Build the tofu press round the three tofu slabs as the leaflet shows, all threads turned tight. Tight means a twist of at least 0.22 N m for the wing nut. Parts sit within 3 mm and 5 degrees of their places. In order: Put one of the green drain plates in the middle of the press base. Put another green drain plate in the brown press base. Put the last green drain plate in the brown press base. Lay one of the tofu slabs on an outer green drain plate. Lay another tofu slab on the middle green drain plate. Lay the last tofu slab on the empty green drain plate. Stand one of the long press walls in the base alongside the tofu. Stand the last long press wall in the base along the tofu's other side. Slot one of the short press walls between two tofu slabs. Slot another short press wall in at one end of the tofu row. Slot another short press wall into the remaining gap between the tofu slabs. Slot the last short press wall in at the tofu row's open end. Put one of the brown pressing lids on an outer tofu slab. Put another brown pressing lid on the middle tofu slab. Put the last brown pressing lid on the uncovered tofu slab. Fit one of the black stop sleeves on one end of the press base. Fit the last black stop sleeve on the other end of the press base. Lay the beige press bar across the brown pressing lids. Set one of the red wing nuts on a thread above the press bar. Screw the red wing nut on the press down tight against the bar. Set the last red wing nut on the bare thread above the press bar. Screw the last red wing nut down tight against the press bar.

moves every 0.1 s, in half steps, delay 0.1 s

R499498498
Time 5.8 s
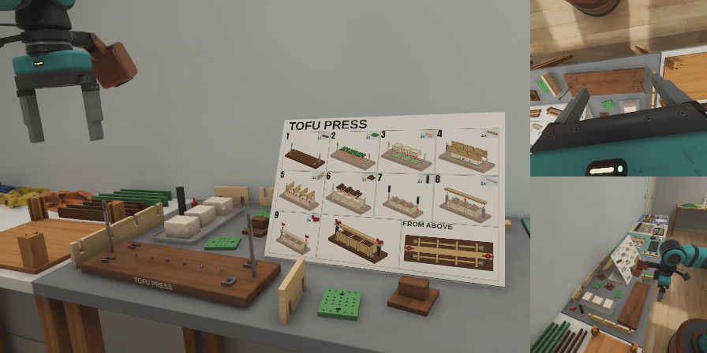C512 R420511406500600500405500532110

B501502499
B504508496
R499498498 B508517491
B512526487
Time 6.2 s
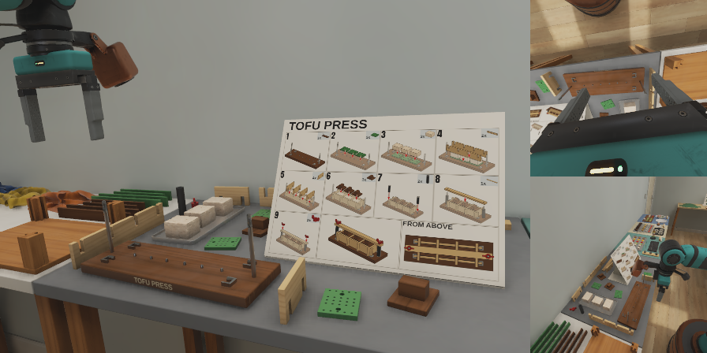C512 R420511408500600500406500533110

B516534483
B520540479
B523546475
B526552473
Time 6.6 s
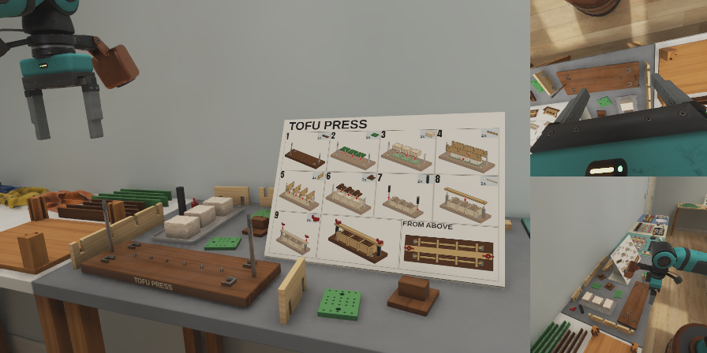C512 R416511418500600500407500538110

B528557471
B530560469
B531562467
B531563467
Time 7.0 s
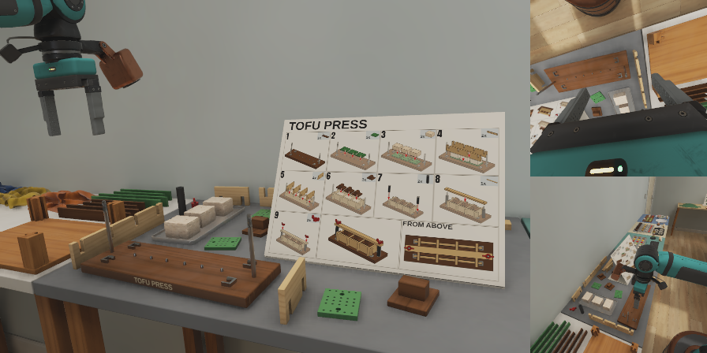C512 R411511438500600500412500547110

B531563467
B531562468
B530560469
B528556470
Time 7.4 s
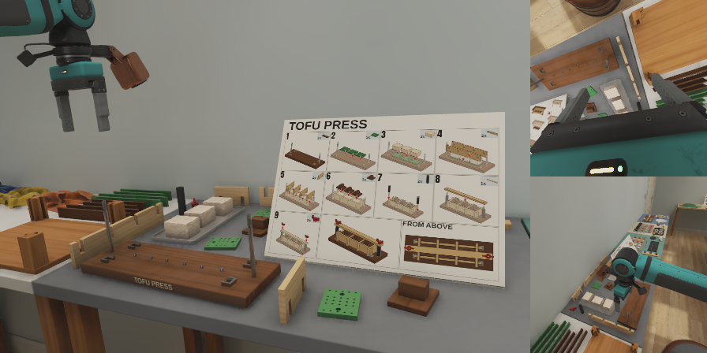C512 R407511455500600500416500554110

B525551473
B523546476
B520540479
B516533483
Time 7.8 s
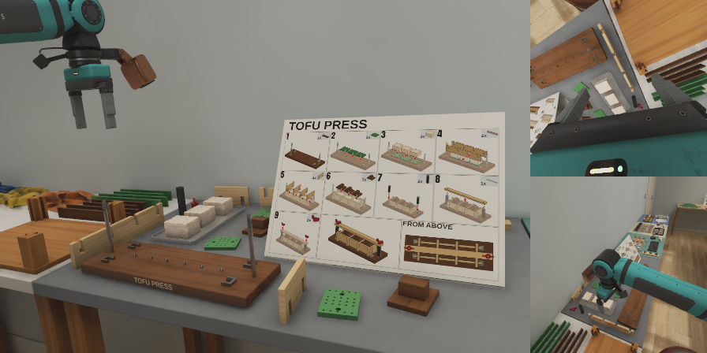C512 R406511471500600500421500561110

B511525487
B508516491
B504508496
hold
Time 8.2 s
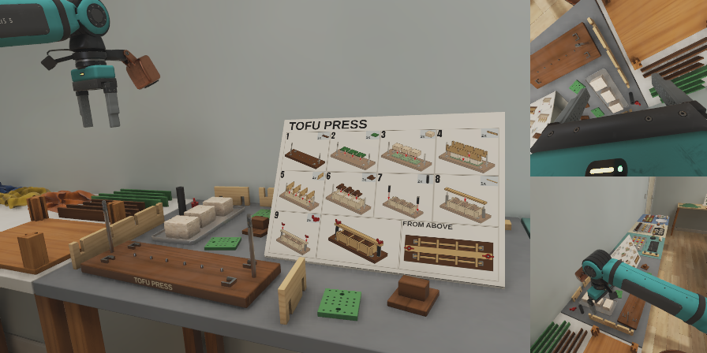C512 R406511478500600500423500564110

hold
hold
hold
hold
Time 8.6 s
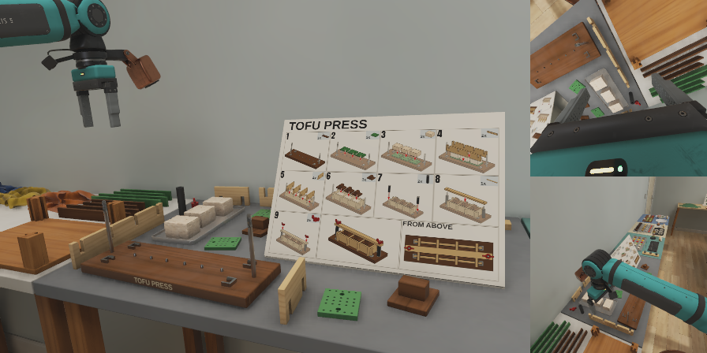C512 R406511477500600500423500564110

E503511
E509536
E518570
E526603
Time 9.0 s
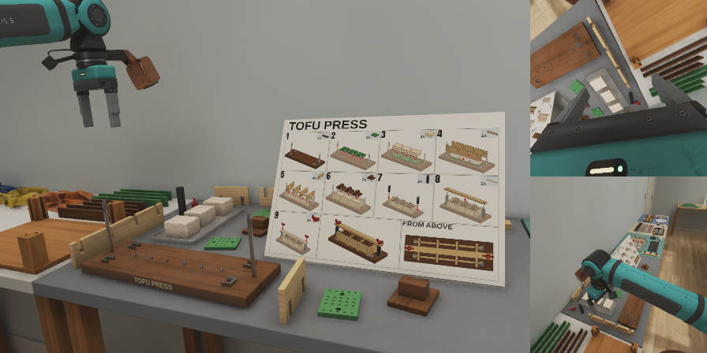C512 R406511477500600500423500564110

E532625
E534633
E532624
E525600
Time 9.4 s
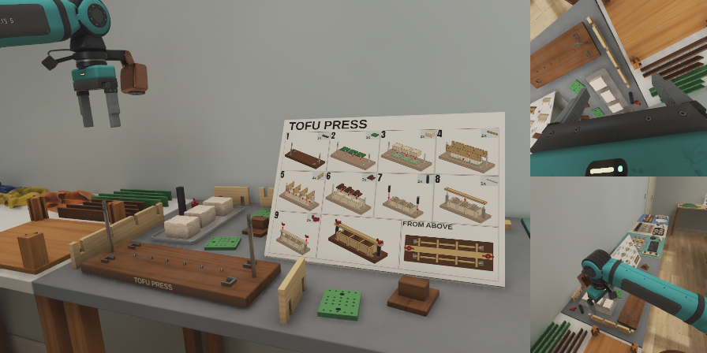C512 R406511477500600500423500564110

E516565
hold
hold
hold
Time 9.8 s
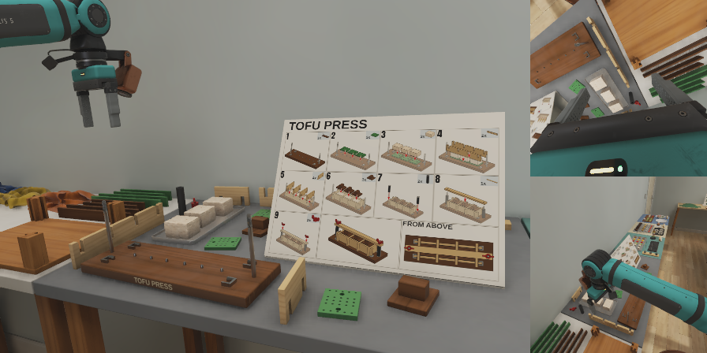C512 R406511477500600500423500564110

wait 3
E500499
E501489
E503471
E504459
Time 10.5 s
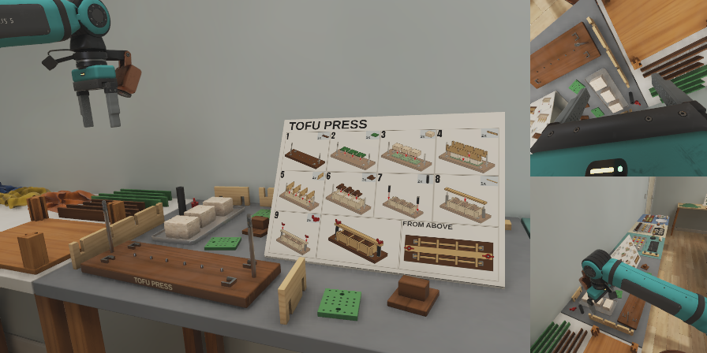C512 R406511477500600500423500564110

E503463
hold
hold
hold
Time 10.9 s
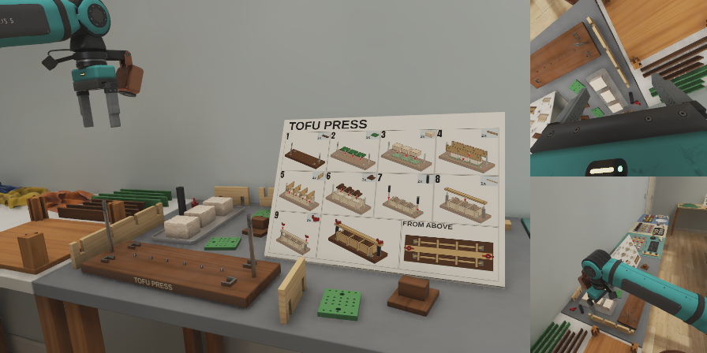C512 R406511477500600500423500564110

hold
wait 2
R521512503502498499466
R546526512505496496500
R576546520506494495500
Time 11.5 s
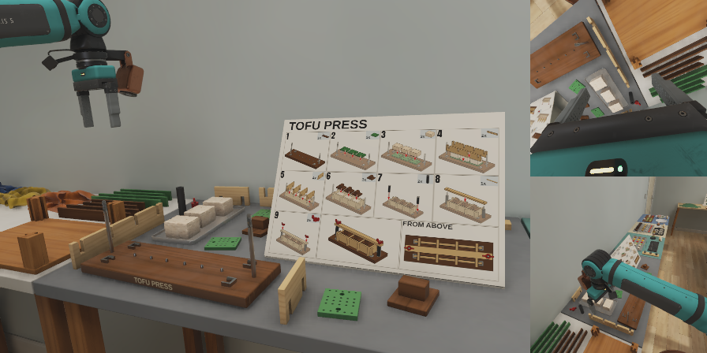C512 R406511478500600500423500563104

R595558526509492492500
R606566528509490493500
R613568529511490491500
R614570530511490492500
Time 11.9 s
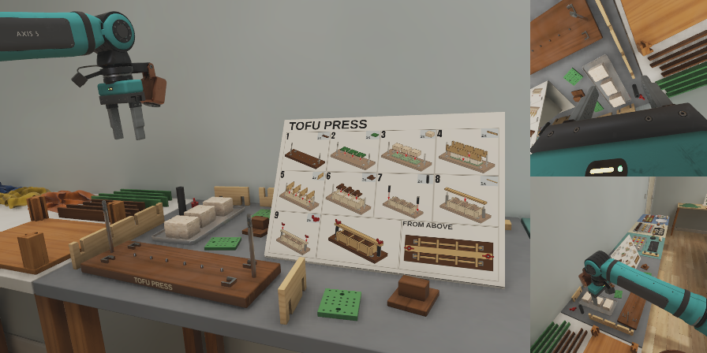C512 R424523483504600505419500559076

R615570530513490491500
R615570532511490492500
R616570533512490492500
R616570532512492492500
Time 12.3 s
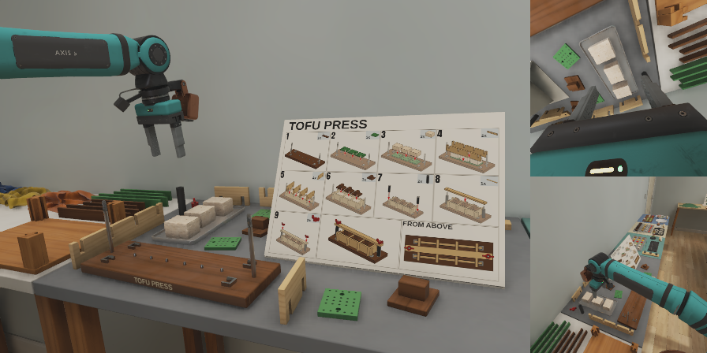C512 R442534488507599512416500555076

R615570532514492491500
R613570532514490492500
R615570532511490491500
R614572533511490491500
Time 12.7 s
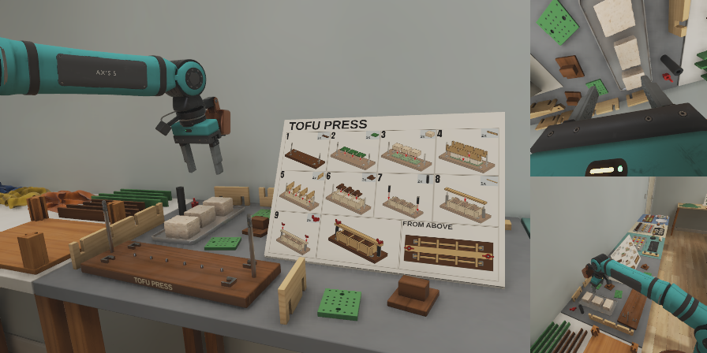C512 R462547494510598519413499550076

R611574532511492491500
R605572530512492493500
R597568526511492494500
R578562521509492496500
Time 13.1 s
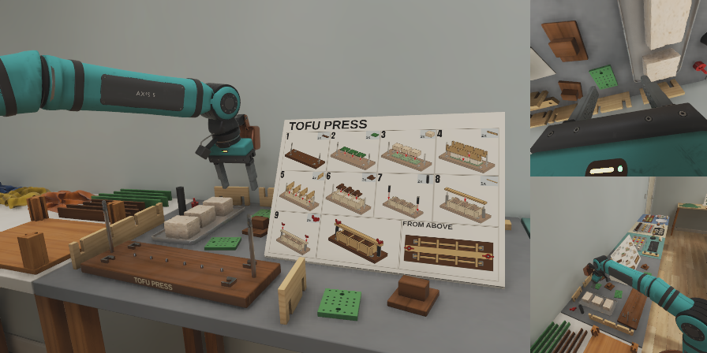C512 R482560500513596526411500545076

R559554516507494497500
R534538511
R515524504
R504514500501500497500
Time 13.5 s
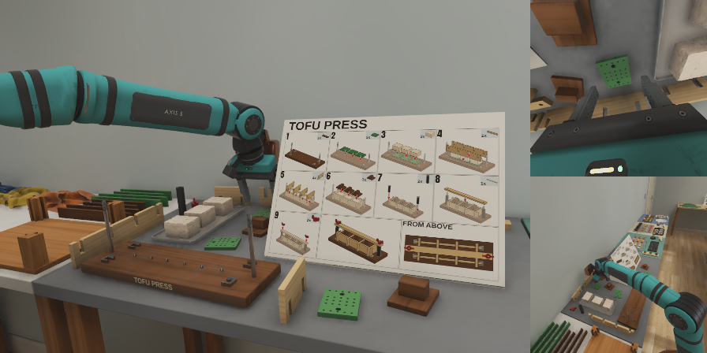C512 R495571503513594531409499541076

R500506500
hold
hold
hold
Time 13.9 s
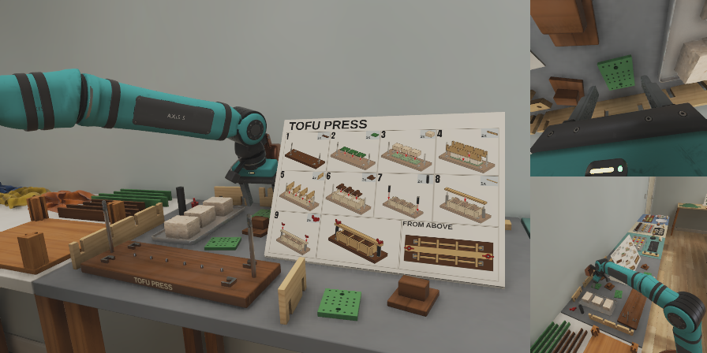C512 R495573503514594531409500541076

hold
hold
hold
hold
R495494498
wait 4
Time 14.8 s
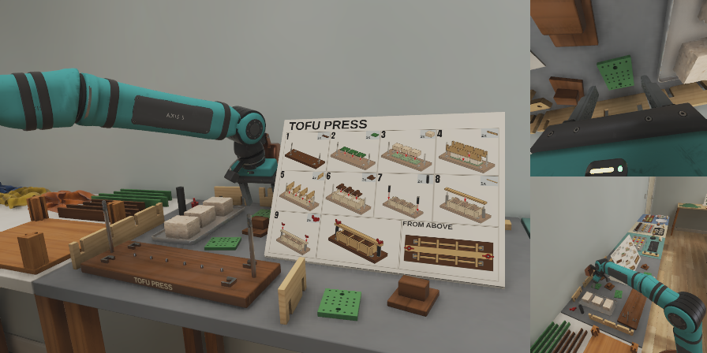C512 R495572503514594531409500541076

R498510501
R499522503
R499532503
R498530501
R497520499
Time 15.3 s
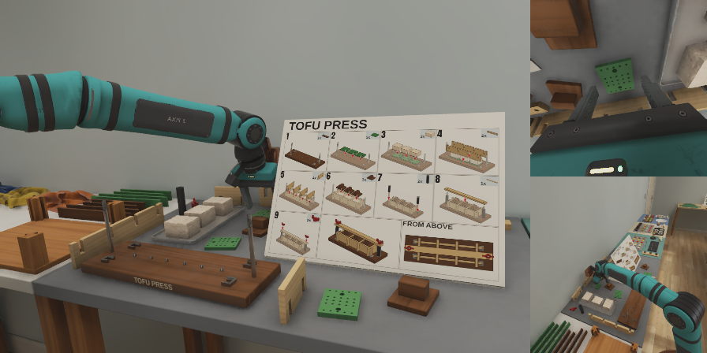C512 R495576504514594531409500541076

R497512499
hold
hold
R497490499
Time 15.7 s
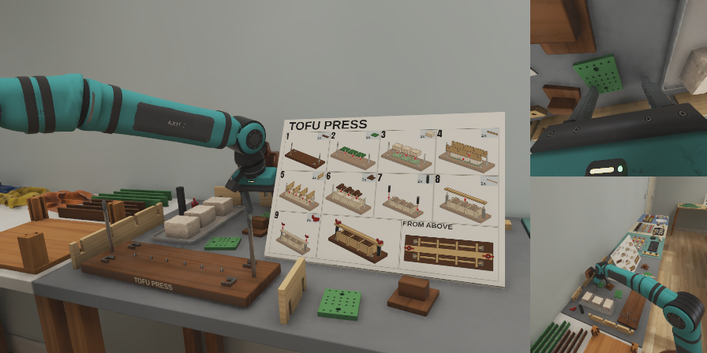C512 R495578504515594531409501541076

R498470496
R507450481502500504500
R513442466
R517468459499500503500
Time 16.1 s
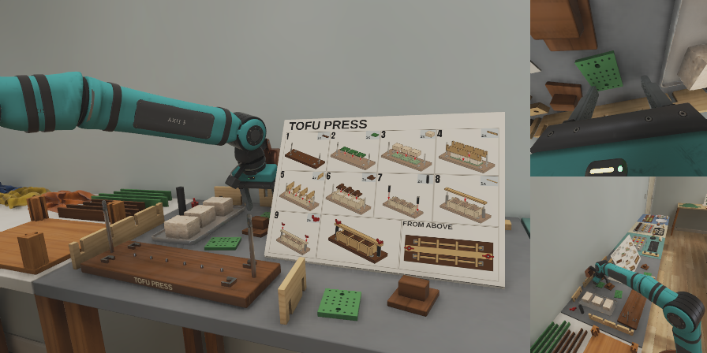C512 R495574503514594531409500541076

R512500468499500503500
R507518481
R502518490
hold
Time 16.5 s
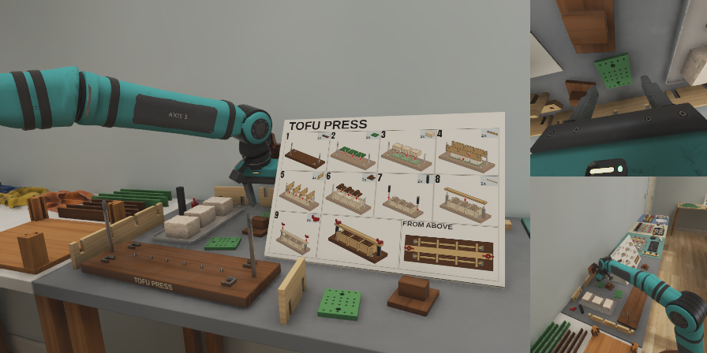C512 R498572497513594531409499541076

R497502499
hold
R498498501
hold
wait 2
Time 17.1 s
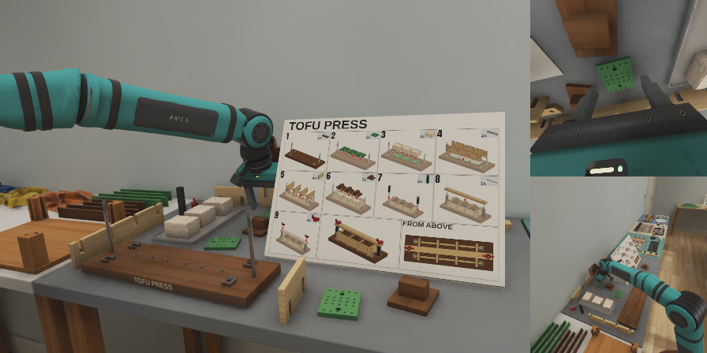C512 R498574497513594531409499541076

R497508499501500497493
R499518498
R499524498
R499522498
R497518499
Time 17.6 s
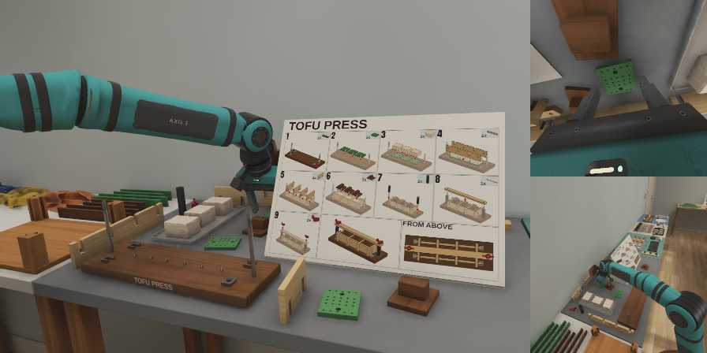C512 R498576497514594531409499541069

R498510501
R498504501
hold
hold
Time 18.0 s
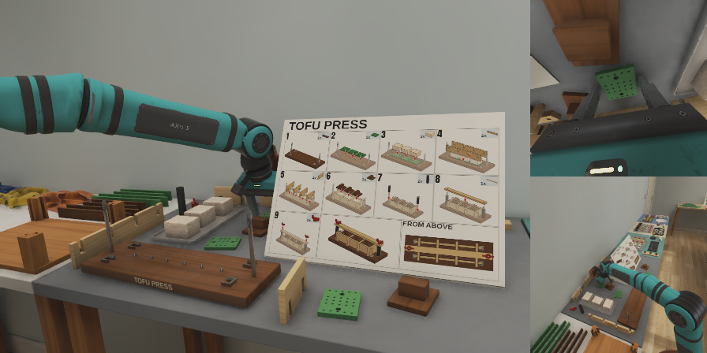C512 R498579497514594531409499541069

hold
R497498499499500498480
hold
hold
hold
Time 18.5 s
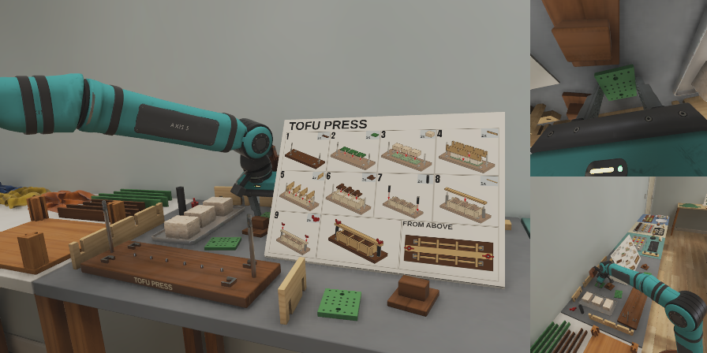C512 R498579497514594531409500541057

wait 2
R497474497500502500490
R493448490500506500500
R481420473500516500500
R469412453500530500500
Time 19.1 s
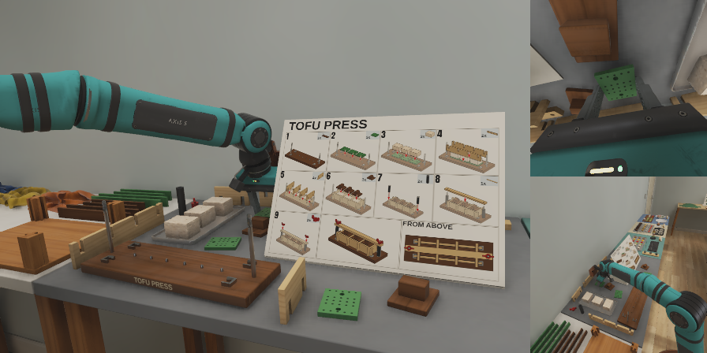C512 R498575496515594531410500543057

R453418429500546500500
R442432413499558498500
R434448402499564498500
R431462396499568498500
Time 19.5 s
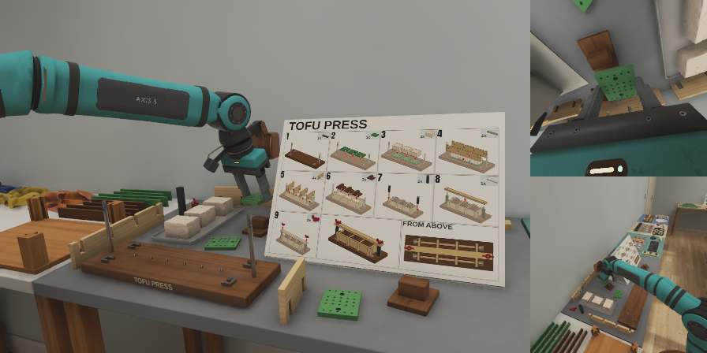C512 R490561483523594526426500567057

R430472392500570500500
R429478391500570500500
R429482390500570500500
R428484390497572501500
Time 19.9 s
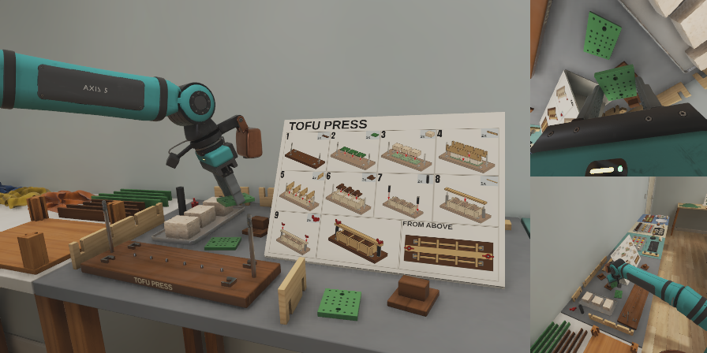C512 R478557465532594515460499592057

R426488389497572501500
R425492388498572501500
R425500389498572500500
R425512390498570500500
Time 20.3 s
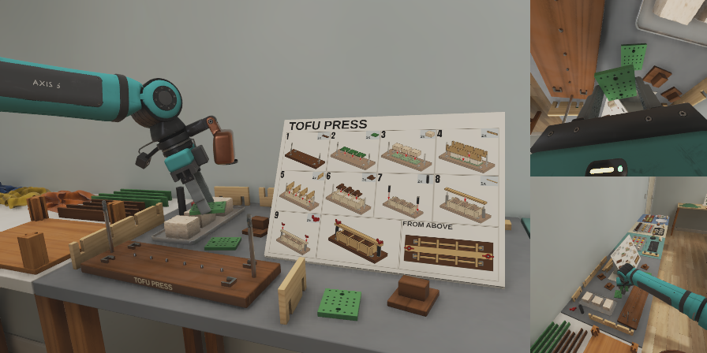C512 R463555443534594498508499600057

R432532401498564500500
R441550416498554500500
R460560441499538502500
R476560464499522503500
